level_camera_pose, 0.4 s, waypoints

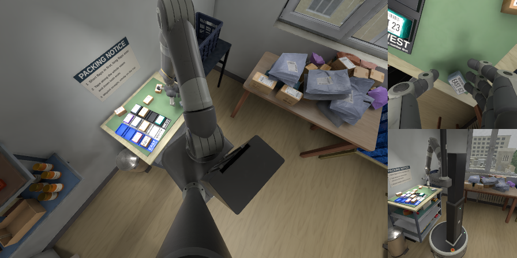R -156 875 592, 0 100 0, 6 0 100, 58, tips 0 -42 176, 30 40 178, 0 40 178, -30 40 178. Base. Camera 984, 0 93 36, 100 0 0
R461719398500600500506500600058t500500500i500500500m500500500r500500500 B500500500

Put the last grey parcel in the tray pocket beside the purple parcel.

R477724402500600500458500591059t500499500
